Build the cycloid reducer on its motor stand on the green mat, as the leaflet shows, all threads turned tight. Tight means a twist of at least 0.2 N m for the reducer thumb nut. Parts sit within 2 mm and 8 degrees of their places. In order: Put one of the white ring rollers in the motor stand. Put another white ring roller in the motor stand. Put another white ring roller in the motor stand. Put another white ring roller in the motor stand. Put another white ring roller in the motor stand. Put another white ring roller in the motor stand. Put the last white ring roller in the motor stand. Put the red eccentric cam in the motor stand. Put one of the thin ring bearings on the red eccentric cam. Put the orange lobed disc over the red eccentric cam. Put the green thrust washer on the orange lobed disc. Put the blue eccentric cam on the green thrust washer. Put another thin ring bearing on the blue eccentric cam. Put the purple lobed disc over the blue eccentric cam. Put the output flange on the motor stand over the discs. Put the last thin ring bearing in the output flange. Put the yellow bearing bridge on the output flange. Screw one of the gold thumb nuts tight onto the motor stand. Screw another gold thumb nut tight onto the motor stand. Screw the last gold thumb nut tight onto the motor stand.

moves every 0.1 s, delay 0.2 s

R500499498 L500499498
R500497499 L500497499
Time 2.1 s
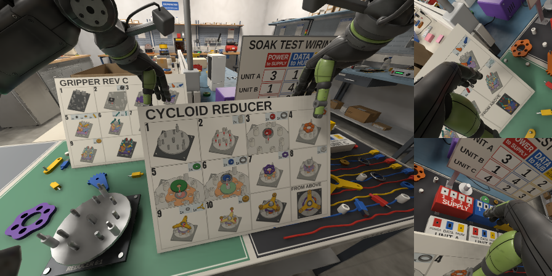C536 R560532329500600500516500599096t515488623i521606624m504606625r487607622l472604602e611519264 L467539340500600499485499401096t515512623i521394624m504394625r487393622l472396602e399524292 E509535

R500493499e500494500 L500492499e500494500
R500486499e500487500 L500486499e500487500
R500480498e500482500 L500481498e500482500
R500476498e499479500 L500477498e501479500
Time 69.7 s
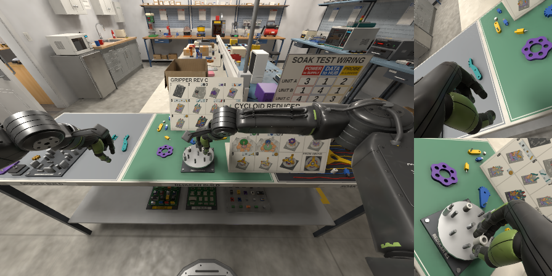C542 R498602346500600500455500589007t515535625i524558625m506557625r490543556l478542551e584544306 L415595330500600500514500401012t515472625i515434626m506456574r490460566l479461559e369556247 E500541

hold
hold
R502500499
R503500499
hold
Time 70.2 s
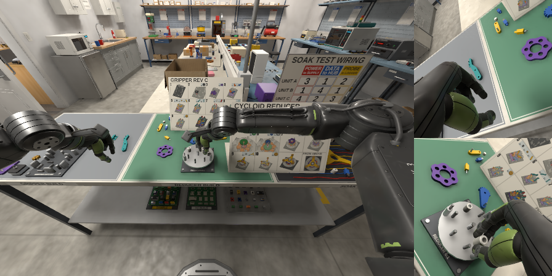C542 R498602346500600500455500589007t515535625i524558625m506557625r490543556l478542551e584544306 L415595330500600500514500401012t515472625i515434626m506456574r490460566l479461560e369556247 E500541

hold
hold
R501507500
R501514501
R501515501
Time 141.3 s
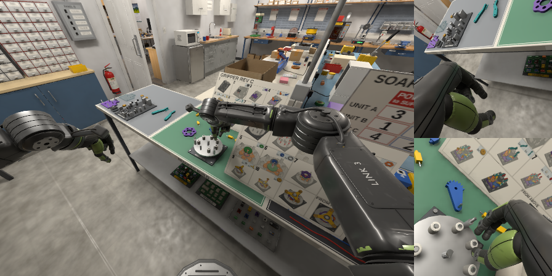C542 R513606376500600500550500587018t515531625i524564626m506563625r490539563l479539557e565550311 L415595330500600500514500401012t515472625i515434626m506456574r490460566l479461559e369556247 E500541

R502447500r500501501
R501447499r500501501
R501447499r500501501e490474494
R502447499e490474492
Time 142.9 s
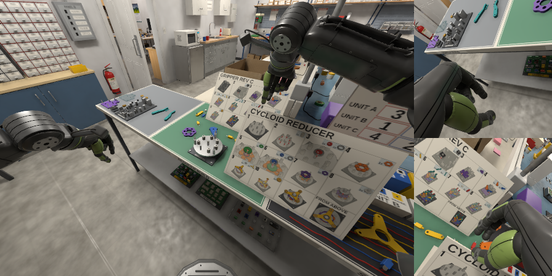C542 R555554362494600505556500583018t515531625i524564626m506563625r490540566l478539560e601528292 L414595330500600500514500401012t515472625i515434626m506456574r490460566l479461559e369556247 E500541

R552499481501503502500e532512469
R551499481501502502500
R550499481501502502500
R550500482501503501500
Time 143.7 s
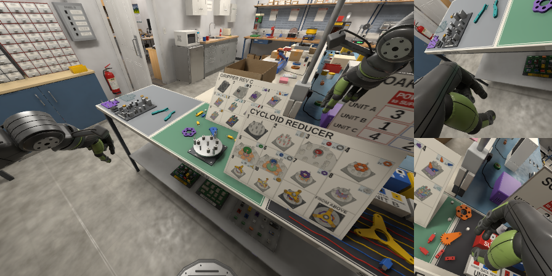C542 R599555347489599508562500579018t515531625i524564626m506563625r490540566l478539560e627540265 L414595330500600500514500401012t515472625i515434626m506456574r490460566l479461559e368556247 E500541

R550499481502503501500
R550499482501502501500
R550499482501502502500
R549499481502503501500
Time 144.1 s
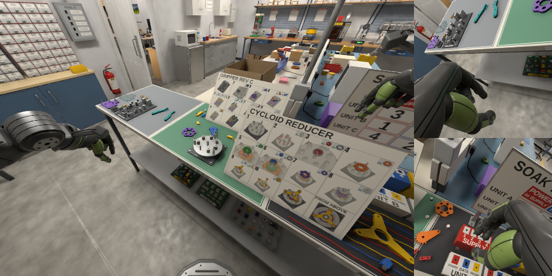C542 R621555340487599511564500576018t515531625i524564626m506563625r490540566l478539560e632546252 L414595330500600500514500401012t515472625i515434626m506456574r490460566l479461559e368556248 E500541

R549499481502503501500
R549499481501502501500
R549499482501502501500
R548501482502503501500
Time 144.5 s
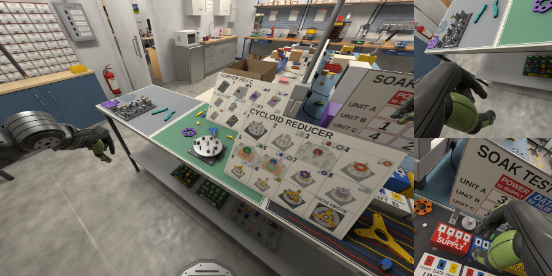C542 R643555332485598514567500574018t515531625i524564626m506563625r490540566l478539560e634550244 L414595330500600500514500401012t515472625i515434626m506456574r490460566l479461559e368556248 E500541

R542512484502503501500
R532525487
R518538492
R505547497e501514478
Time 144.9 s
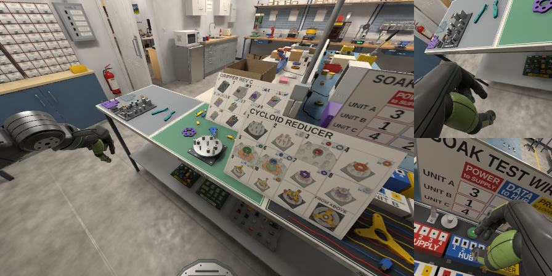C542 R664557325483597516570500572018t515531625i524564626m506563625r490540566l478539560e635553239 L414595330500600500514500401012t515472625i515434626m506456574r490460566l479461559e368556248 E500541

R499551499
R499550499
R499549499
R499547499
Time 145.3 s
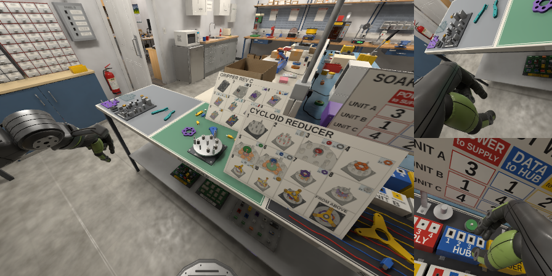C542 R669577323483597516570500572018t515531625i524564626m506563625r490540566l478539560e635557231 L414594330500600500514500401012t515472625i515434626m506456574r490460566l479461559e368556248 E500541

R498539499
R499529499
R499515499
hold
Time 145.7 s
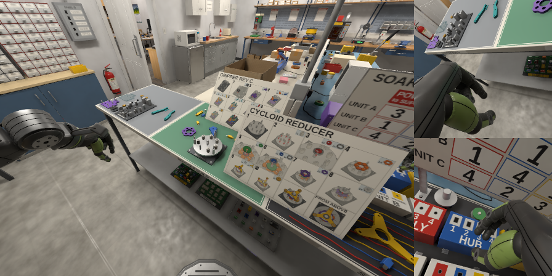C542 R668597323483597517570500571018t515531625i524564626m506563625r490540566l478539560e635558226 L414594330500600500514500401012t515472625i515434626m506456574r490460566l479461560e368556248 E500541

hold
hold
hold
hold
R498498500
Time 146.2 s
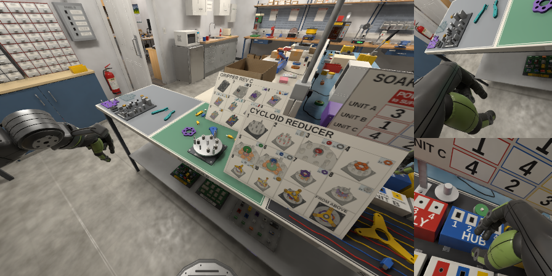C542 R669601323483597517570500571018t515531625i524564626m506563625r490540566l478539560e635558225 L414594330500600500514500401012t515472625i515434626m506456574r490460566l479461559e368556248 E500541

hold
hold
R499499500
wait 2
B497494500
B493483500
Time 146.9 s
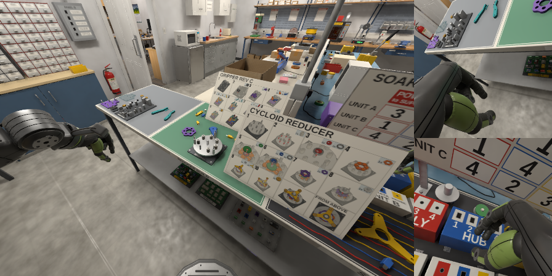C542 R668601324483597517570500571018t515531625i524564626m506563625r490540566l478539560e635558225 L414594330500600500514500401012t515472625i515434626m506456574r490460566l479461559e368556248 E500541

B488471499
B484461498
B480453498
B478449499
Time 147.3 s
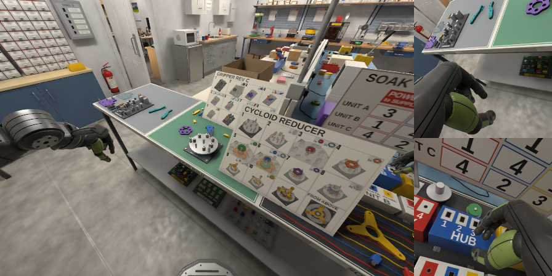C542 R669600323484597516570500571018t515531625i524564626m506563625r490540566l478539560e635558225 L415594330501600500514500401012t515472625i515434626m506456574r490460566l479461559e368556248 E500541

B477445499
B477445498
B478448498
B480453498
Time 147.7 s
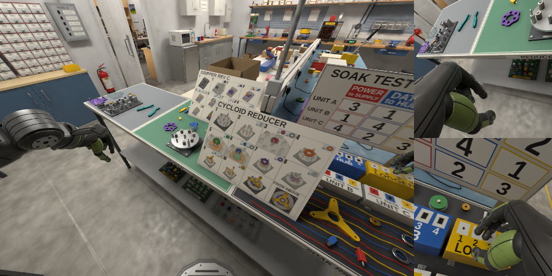C542 R668601324483597517570500571018t515531625i524564626m506563625r490540566l478539560e632558227 L414594330500600500514500401012t515472625i515434626m506456574r490460566l479461559e365556249 E500541

R497497500500500500500 B483459499
B487470499
R497498501 B492482500
B497492500
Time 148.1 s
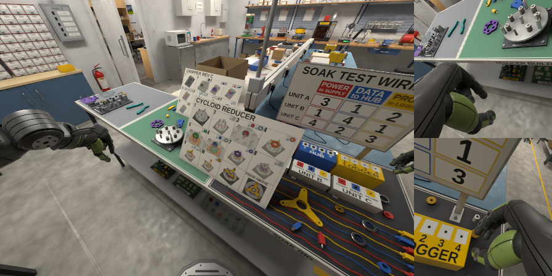C542 R667601324482597517570500571018t515531625i524564626m506563625r490540566l478539560e632558227 L414593330500600500514500401012t515472625i515434626m506456574r490460566l479461559e365556249 E500541

hold
hold
hold
hold
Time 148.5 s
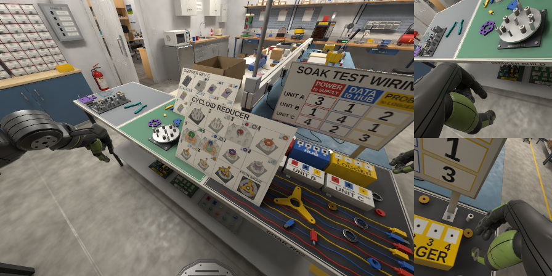C542 R667600324483597517570500571018t515531625i524564626m506563625r490540566l478539560e635558225 L413594330500600500514500401012t515472625i515434626m506456574r490460566l479461559e368556247 E500541

hold
hold
hold
hold
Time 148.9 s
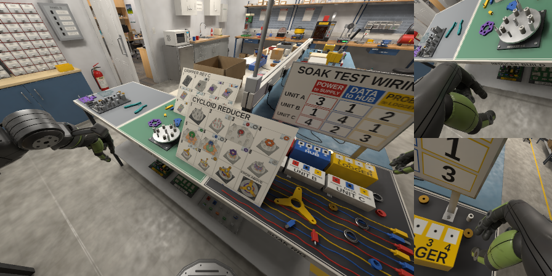C542 R668601324483597517570500571018t515531625i524564626m506563625r490540566l478539560e634558226 L414594330500600500514500401012t515472625i515434626m506456574r490460566l479461560e368556248 E500541

R507504508500502500500t500495500i500505500m500505501
R516511517500504500500m500505501
R523519524500505500500m500504500
R527525527
